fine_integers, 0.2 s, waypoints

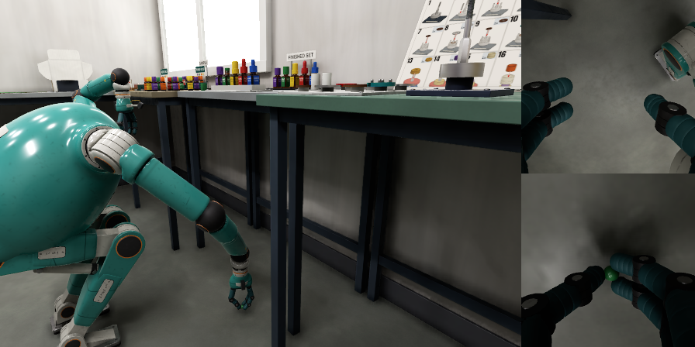R 539 -266 36, 0 0 -100, 95 -32 0, 4, tips 0 -11 146, 12 10 147, -12 10 147. L 317 279 691, 0 1 -100, -64 -77 -1, 60, tips 0 40 146, 12 -37 147, -12 -38 147. Base. Camera -2 -1170 883, 56 78 -28, 81 -58 -2
53880,-26558,3562,-25545,-18283,-2,387,0,-1118,14584,1152,979,14682,-1151,979,14689,31696,27898,69145,-29439,10643,26,6010,0,3953,14555,1151,-3741,14697,-1151,-3793,14652,0,0,0

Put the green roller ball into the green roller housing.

52034,-25376,5048,-25533,-18277,18,0,0,-798,14460,1152,792,14608,-1151,718,14678,31695,27895,69148,-29440,10644,27,6023,0,3943,14585,1151,-3778,14700,-1152,-3829,14655,19,-16,-1
